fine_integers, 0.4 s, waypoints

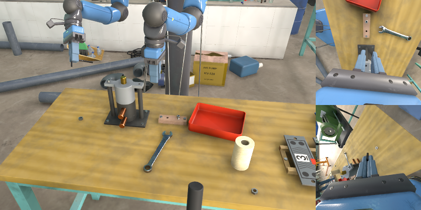R 608 -162 225, 58 34 -74, -18 -84 -52, 5. L 580 186 205, 3 0 -100, 99 15 3, 20. Base. Camera 1307 555 662, -73 -36 -58, -43 90 -2
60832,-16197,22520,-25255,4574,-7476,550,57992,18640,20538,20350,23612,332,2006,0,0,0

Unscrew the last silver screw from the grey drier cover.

60856,-16196,22511,-25250,4572,-7467,0,63259,10145,21744,27800,14633,-11,2006,-14,-11,-2
